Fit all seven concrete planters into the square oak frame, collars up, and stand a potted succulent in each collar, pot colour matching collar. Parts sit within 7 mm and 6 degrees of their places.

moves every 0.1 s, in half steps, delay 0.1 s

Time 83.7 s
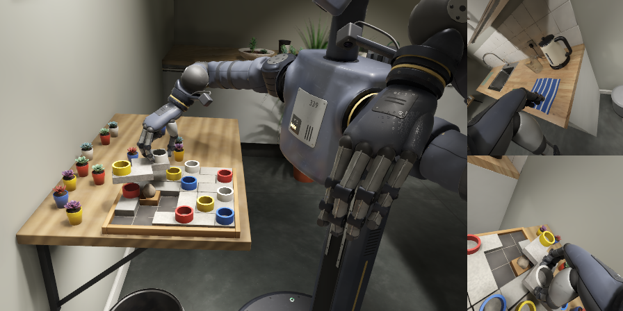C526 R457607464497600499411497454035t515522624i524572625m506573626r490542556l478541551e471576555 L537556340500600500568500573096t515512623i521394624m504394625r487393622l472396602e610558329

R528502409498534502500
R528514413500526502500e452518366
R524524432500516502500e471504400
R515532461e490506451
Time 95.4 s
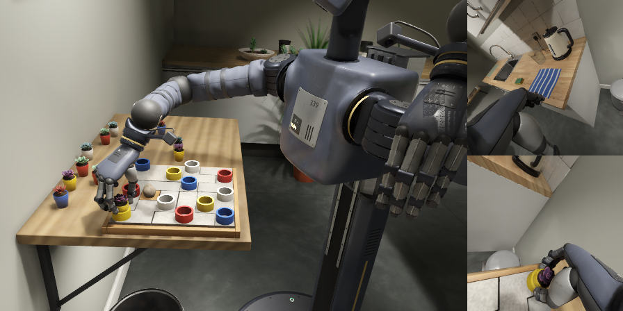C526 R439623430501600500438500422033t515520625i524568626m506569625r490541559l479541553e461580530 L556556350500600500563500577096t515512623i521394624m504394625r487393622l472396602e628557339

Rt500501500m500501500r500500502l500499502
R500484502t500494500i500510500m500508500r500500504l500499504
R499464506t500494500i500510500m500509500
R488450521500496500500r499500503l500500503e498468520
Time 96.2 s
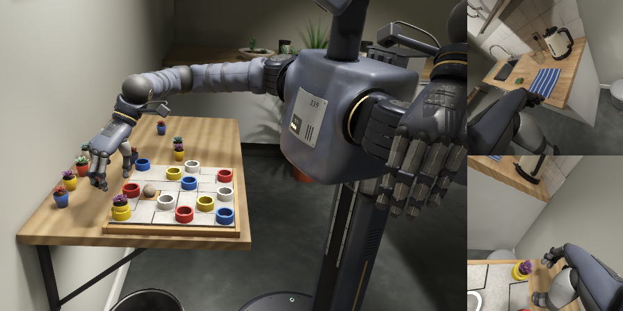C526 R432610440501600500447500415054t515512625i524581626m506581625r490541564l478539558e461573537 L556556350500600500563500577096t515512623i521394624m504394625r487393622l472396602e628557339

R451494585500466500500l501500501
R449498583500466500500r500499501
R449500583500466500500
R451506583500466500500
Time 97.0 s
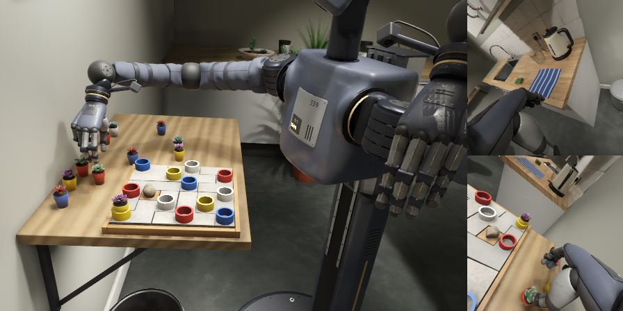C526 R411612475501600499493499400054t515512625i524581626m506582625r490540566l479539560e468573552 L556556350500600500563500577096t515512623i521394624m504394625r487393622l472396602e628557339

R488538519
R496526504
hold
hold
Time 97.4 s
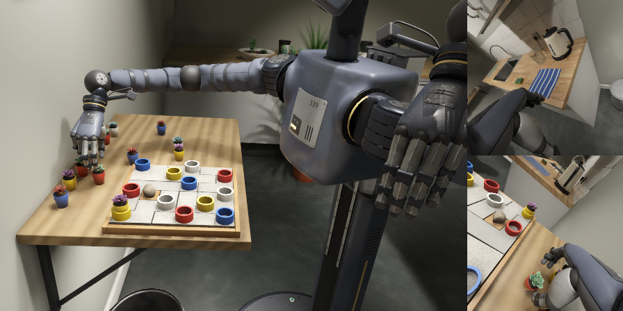C526 R409619479501600500496500400054t515512625i524581626m506582625r490540566l479539560e468575551 L556556350500600500563500577096t515512623i521394624m504394625r487393622l472396602e627557339

hold
hold
R500516500t500505500i500495500m500495500
R500532500
R500538500i500494500m500495500
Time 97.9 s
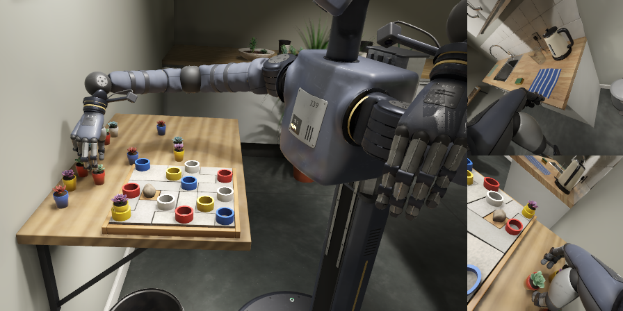C526 R409623479500600500496500400048t515515625i524578626m506578625r490540566l479539560e469577551 L556556350500600500563500577096t515512623i521394624m504394625r487393622l472396602e627557339

R500534500t500504500i500493500m500495500
R500526500t500504500i500493500m500495500
R502518500t500504500i500493500m500495500
R500510500t500505500i500493500m500495500
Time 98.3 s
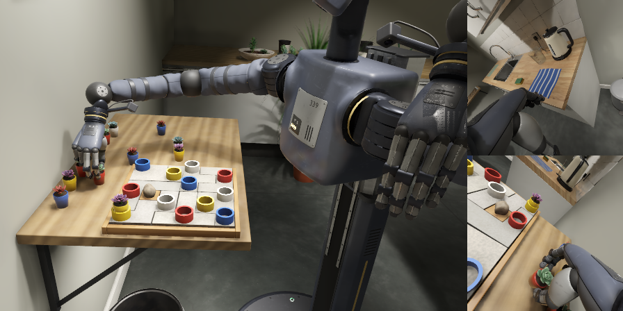C526 R409629479500600500496500400036t515520625i524570626m506572625r490540566l479539560e469579551 L556556350500600500563500577096t515512623i521394624m504394625r487393622l472396602e627557339

R500502500t500505500i500493500m500495500
Rt500505500i500492500m500495500
Rt500500499i499498499m500495500
Rt501505499i499495499m500499500
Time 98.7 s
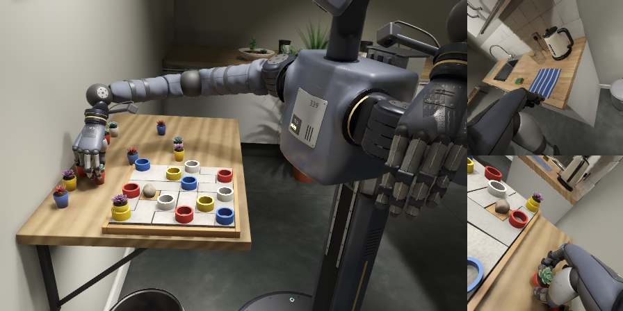C526 R409629479500600500496500400030t515521625i525565627m506568626r490540566l479539560e469579550 L556556350500600500563500577096t515512623i521394624m504394625r487393622l472396602e627557339

Rt501510498i499494498m500498499r500500498l500500498
R500496500t501512499r500500497
R502480498t501510498l500500497
R504458496r500500497
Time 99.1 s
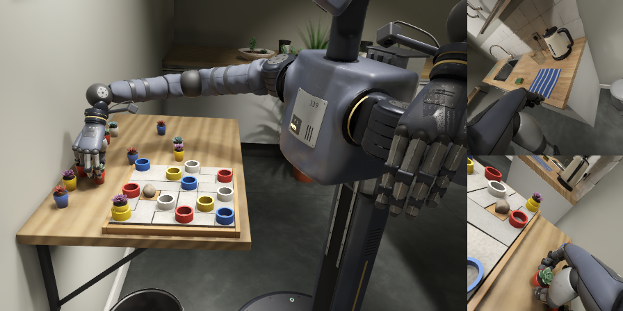C526 R409628479500600500496500400029t514522625i525565626m506568626r490540563l479539557e469579551 L556556350500600500563500577096t515512623i521394624m504394625r487393622l472396602e627557339

R513436489t501509498r500500497l501500498
R526426480l501501498e499468510
R547434464r500501497l500501498e501470512
R564450450
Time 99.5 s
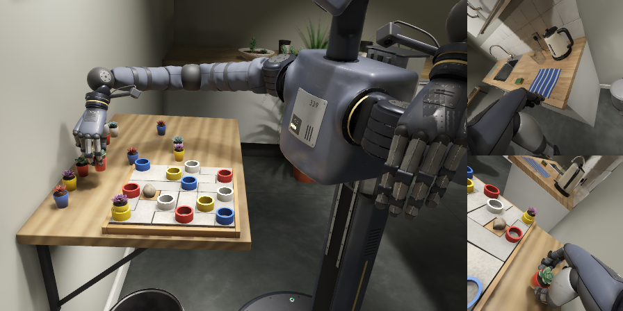C526 R415613474500600500496500400029t514522624i525565626m506568626r490540560l479540555e469573553 L556556350500600500563500577096t515512623i521394624m504394625r487393622l472396602e628557339

R573472441l500501498
R575490437
R571504439r500501499
R566510448
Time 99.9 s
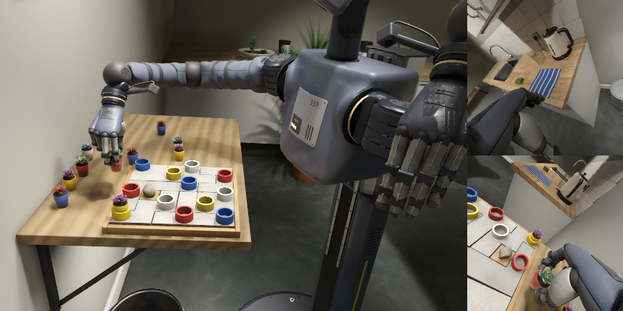C526 R431610461500600501496501400029t514522624i525565626m506568626r490541559l479541553e469573553 L556556350500600500563500577096t515512623i521394624m504394625r487393622l472396602e628557339

R549516462
R530518477
R513512489
hold
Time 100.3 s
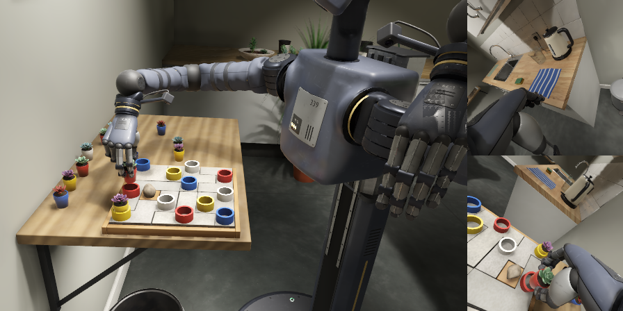C526 R439613456500600500496500400029t514522624i525565626m506568626r490542558l479541553e468575551 L556556350500600500563500577096t515512623i521394624m504394625r487393622l472396602e628557339

hold
hold
hold
R498510500496500502500
R498522500494500505500e507504509
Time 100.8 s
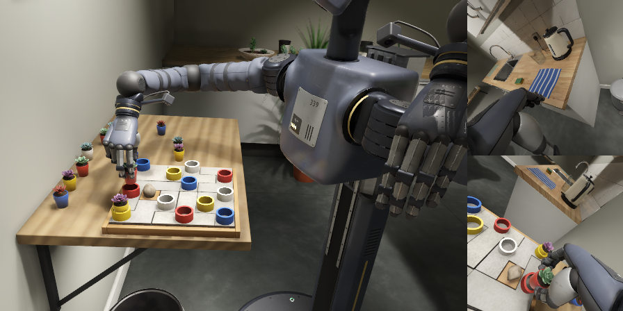C526 R438614455500600499496499400029t514522624i525565626m506568626r490542558l479541553e469575552 L556556350500600500563500577096t515512623i521394624m504394625r487393622l472396602e628557339

R500532500
R502534500t502509499m500497498
R502528500
R500520500
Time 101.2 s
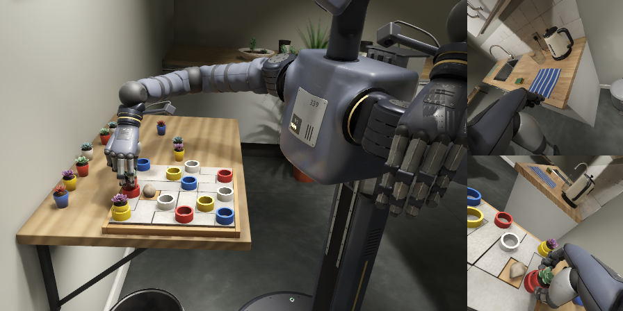C526 R438621455499600498496498400029t515522625i525565626m506567625r490542558l479541553e470577553 L556556350500600500563500577096t515512623i521394624m504394625r487393622l472396602e628557339

hold
hold
R500500500
hold
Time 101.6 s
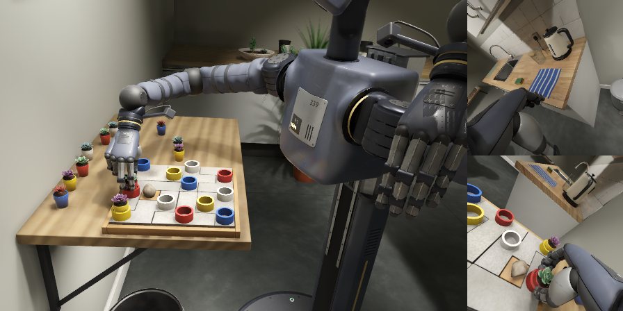C526 R438622455498600498496498400029t515522625i525565626m506567625r490542558l479541553e470578553 L556556350500600500563500577096t515512623i521394624m504394625r487393622l472396602e628557339

Rt501507499i499495499m500498500
R500502500t500502500i500498500m500499500
Rt500499500i500501500m500501500
Rt500498500i500502500m500502500
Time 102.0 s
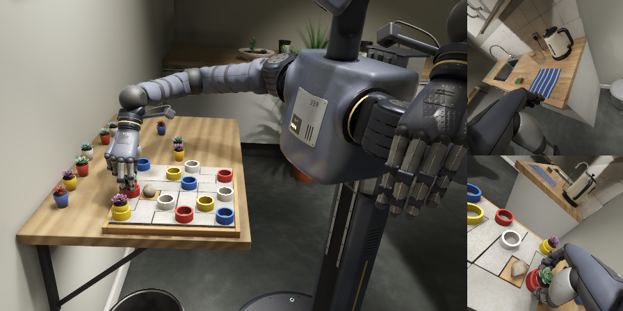C526 R438622455498600498496498400030t515521625i525565626m506568625r490542558l479541553e470578553 L556556350500600500563500577096t515512623i521394624m504394625r487393622l472396602e628557339

Rt500497500i500504500m500504500
Rt500496500i500504500m500504500
Rt500495500i499511499m500506500r500499503l500498502
Rt501503500i499503499m500499500r500499504l500498503
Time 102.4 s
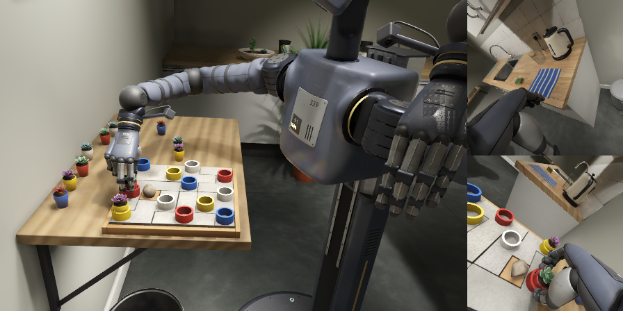C526 R438622455498600498496498400040t514517625i525571626m506573625r490541559l479541553e470578553 L556556350500600500563500577096t515512623i521394624m504394625r487393622l472396602e628557339

R500486500t501497499i499509499m500507500l500499502
R498466500t500495500i500507500m500508500r500500504l500500502
R484446497500498502500m500508500
R465436495502496504500t500497500i500503500l500500502
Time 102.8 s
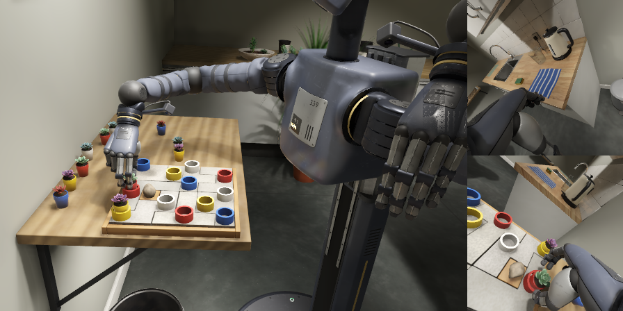C526 R437616455498600498497498400053t515513625i524581626m506581625r490541564l478540556e469576552 L556556350500600500563500577096t515512623i521394624m504394625r487393622l472396602e628557339

R443448491503492506500r500500502
R421470487503488508500l500500502
R408486484503486510500e469486441
R406496484503486512500
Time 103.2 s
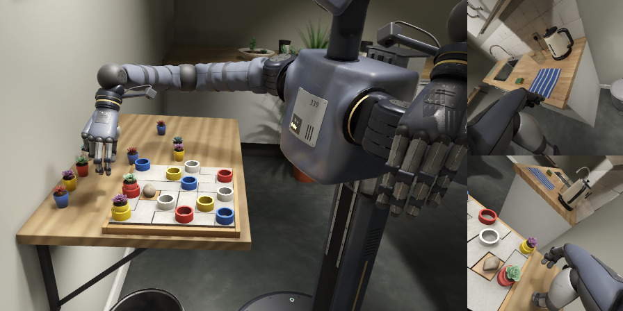C526 R423608453494600499503499400054t515513624i524581626m506581625r490541566l478540558e465573545 L556556350500600500563500577096t515512623i521394624m504394625r487393622l472396602e628557339

R406502486503486514500l501500501
R408508486503486512500
R421524489501490510500
R437544492501494508500
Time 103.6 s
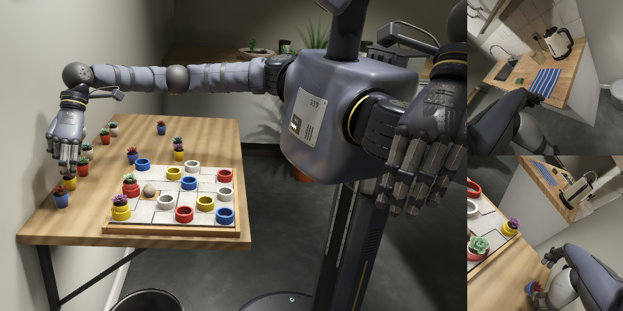C526 R401610449485599499515502401054t515513624i524581625m506581625r490541566l479539559e458572526 L556556350500600500563500577096t515512623i521394624m504394625r487393622l472396602e628557339

R461550495501496506500
R482542498
R494526501
hold
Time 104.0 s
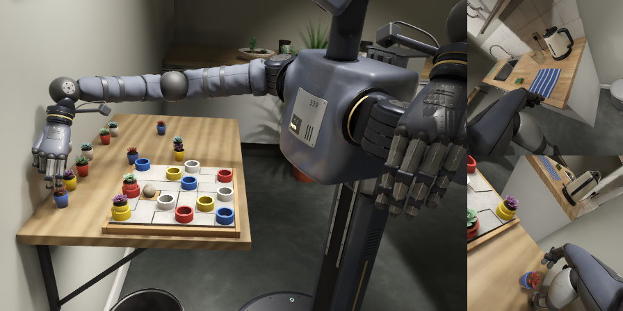C526 R395619448483598499517502401054t515513624i524581625m506581625r490541566l479539559e458575520 L556556350500600500563500577096t515512623i521394624m504394625r487393622l472396602e628557339

hold
R500516500t500502500i500498500m500498500
R500534500t500505500i500495500m500495500
R500540500
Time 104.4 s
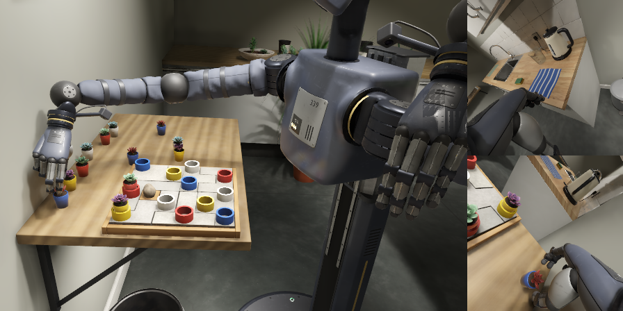C526 R395623448482598500517502401050t515514625i524579626m506579625r490541566l479539559e458577520 L556556350500600500563500577096t515512623i521394624m504394625r487393622l472396602e628557339

R500534500t500505500i500495500m500495500
R500526500t500504500i500495500m500495500
R500518500t500504500i500495500m500495500
Rt500504500i500494500m500495500e500496502
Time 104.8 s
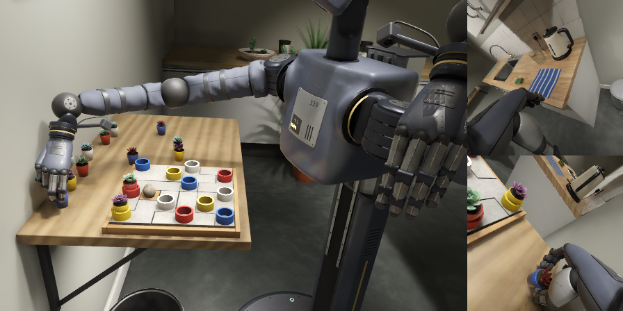C526 R395629448482598499517502401038t515520625i524573626m506573625r490541566l479539559e459580519 L556556350500600500563500577096t515512623i521394624m504394625r487393622l472396602e628557339

R500502500t500504500i500495500m500495500
Rt500504500i500494500m500495500
Rt500505500i500494500m500495500
Rt500502500i500499500m500499500
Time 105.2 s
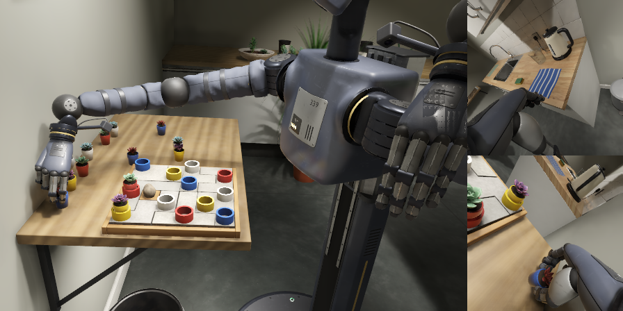C526 R395629448482598499516502401030t515522625i524567626m506568626r490541566l479539559e459579519 L556556350500600500563500577096t515512623i521394624m504394625r487393622l472396602e628557339

Rt500507499i499498499m500498499r500500499l500500499
R500498502t500508498i499498499r500500497l500500497
R502480502t501510498i499495499m500496499
R504456504t501508498r500500497
R513436515m500495499r500500497l500500498
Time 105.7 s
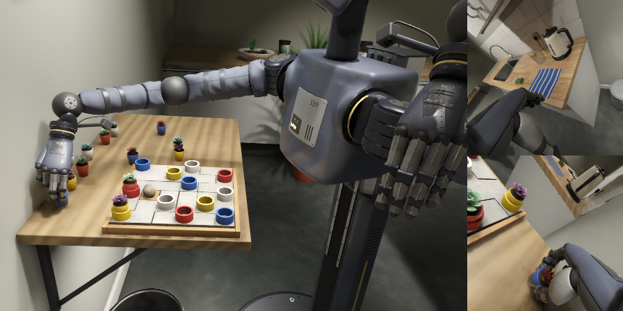C526 R396625449482598499516502401029t515524625i524568626m506568626r490540563l479540556e458577521 L556556350500600500563500577096t515512623i521394624m504394625r487393622l472396602e628557339

R527426528l500501498
R544434546i500495499r500500497l500501498
R558450561 L500500502
R567472570e533490597
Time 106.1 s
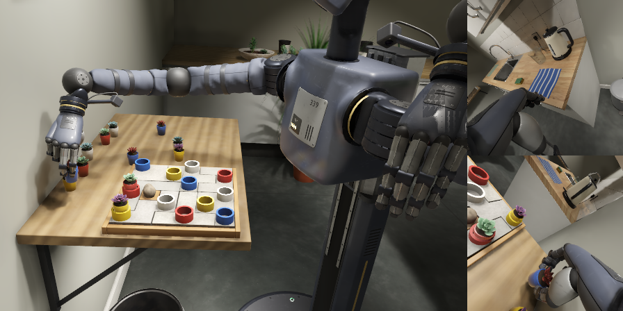C526 R403612456482598500516503401029t515523624i524567626m506567626r491541560l479540554e460574531 L556556350500600500563500577096t515512623i521394624m504394625r487393622l472396602e628557339

R571486572t500508499r499501499l500500499e541490597
R573496572
R573500574
R571502574
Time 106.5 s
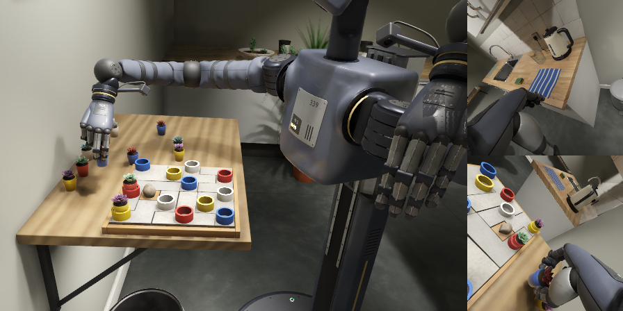C526 R418609472482598500516503401029t515523625i524567626m506567626r490541559l478541553e468572552 L556556350500600500563500577096t515512623i521394624m504394625r487393622l472396602e628557339

R571504574
R566508568
R560510561
R544514544
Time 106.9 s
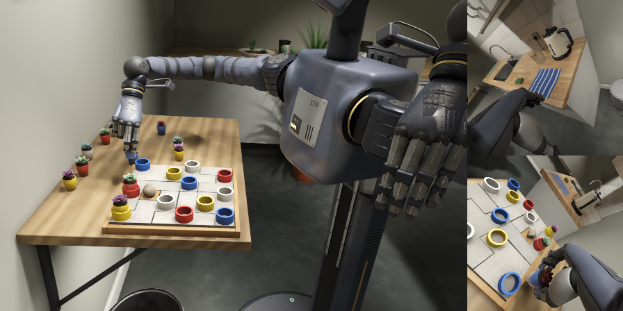C526 R434610489482598499516502401029t515523625i524567626m506567626r490541559l478541553e486568573 L556556350500600500563500577096t515512623i521394624m504394625r487393622l472396602e628557339

R527518528
R511514513
hold
hold
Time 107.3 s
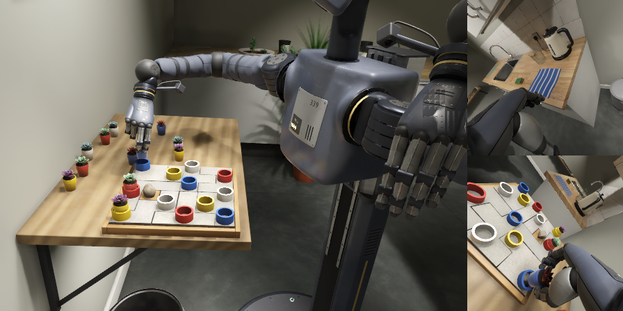C526 R438613493482598499516502401029t515523625i524567626m506567626r490541559l478541553e490567577 L556556350500600500563500577096t515512623i521394624m504394625r487393622l472396602e628557339

hold
R502508498
R502520498
R502530500498500500500
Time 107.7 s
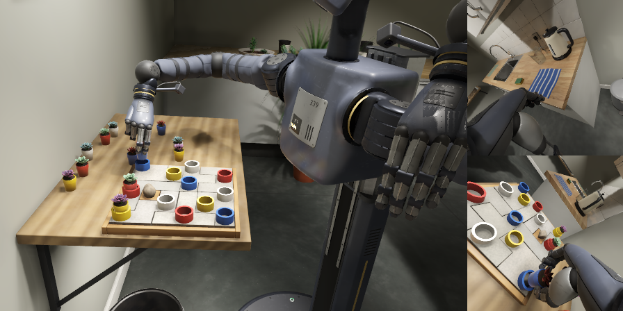C526 R438615493482598499517502401029t515523625i524567626m506567626r490541559l478541553e490568577 L556556350500600500563500577096t515512623i521394624m504394625r487393622l472396602e628557339

R500534500
R500530500
R500520500
R500510500
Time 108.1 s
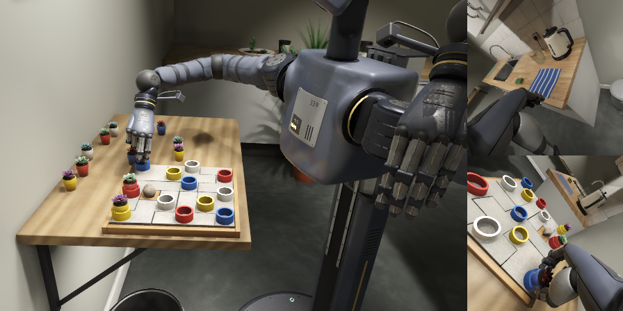C526 R438621493482598498516501401029t515523625i524567626m506567626r490541559l478541553e490569577 L556556350500600500563500577096t515512623i521394624m504394625r487393622l472396602e628557339

hold
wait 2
R500500502t501504499i499498499m500498499
Rt500501500i500499500m500499500
R500502500t500498500i500502500m500502500
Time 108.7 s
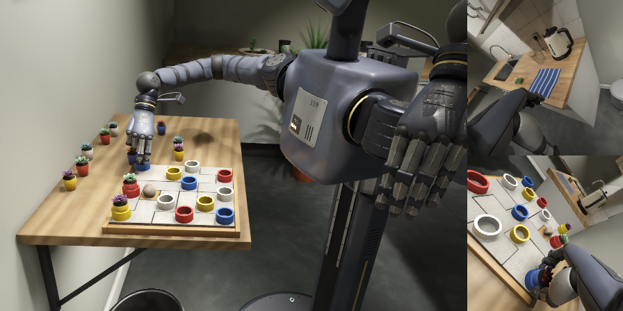C526 R438622493482598499516501401030t515523625i524567626m506567626r490541559l478541553e490569577 L556556350500600500563500577096t515512623i521394624m504394625r487393622l472396602e628557339

Rt500497500i500503500m500503500
Rt500496500i500504500m500504500
Rt500494500i500509500m500508500r500500502l500500501
R500498500t500501500i500503500m500502500r500499504l500500502
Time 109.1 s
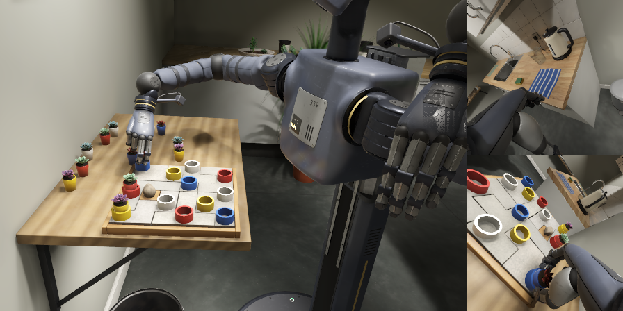C526 R438622493482598499516501401036t515519625i524570626m506570626r490541559l478541553e490569577 L556556350500600500563500577096t515512623i521394624m504394625r487393622l472396602e628557339

R496484500t500495500i500508500m500508500r500499504
R488466499t500495500i500506500m500507500r500499505l500500502
R464456497500500502500r500500502e479492486
R437458496500500504500r500500502l500500502
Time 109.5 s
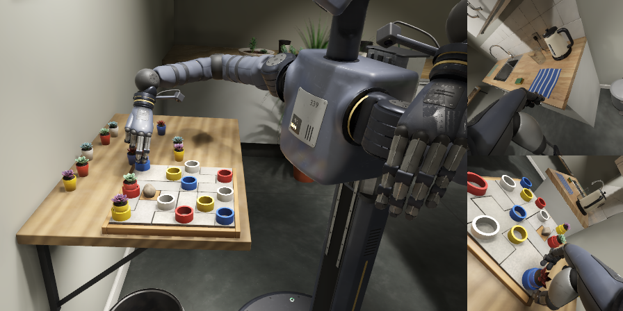C526 R436617493482598499516502401051t515514625i524580626m506580626r490540564l478540556e488568575 L556556350500600500563500577096t515512623i521394624m504394625r487393622l472396602e628557339

R415470494500500504500r500500502
R403484495503500506500l500500502
R399494495503500506500
R399504493501500506500l501500501
